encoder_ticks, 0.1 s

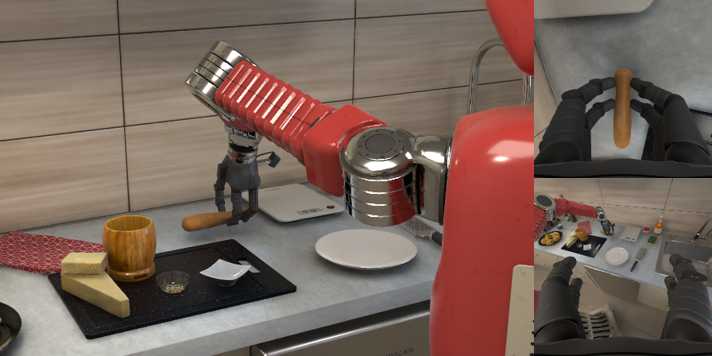R joints 83 38 -24 115 101 -86 104, 431 -90 478, 33 82 -47, 92 -39 -5, 126, tips 18 -74 147, 18 74 147, -18 74 147, -18 -74 147. L joints -60 124 27 65 -71 48 -134, 585 644 45, 25 22 -94, -66 -68 -33, 17, tips 19 16 146, 18 -17 146, -18 -18 146, -18 18 146. Torso joints 470. Camera -962 82 635, 91 29 -30, 30 -95 0
2997,2482,1774,3358,3192,1070,3228,126,18,-74,147,18,74,147,-18,74,147,-18,-74,147,1360,3461,2359,2785,1243,2591,525,17,19,16,146,18,-17,146,-18,-18,146,-18,18,146,470

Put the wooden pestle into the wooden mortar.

2996,2483,1774,3358,3192,1070,3228,126,18,-74,147,18,74,147,-18,74,147,-18,-74,147,1454,3388,2354,2835,1241,2603,516,3,19,2,140,18,4,137,-18,4,136,-18,-3,137,470
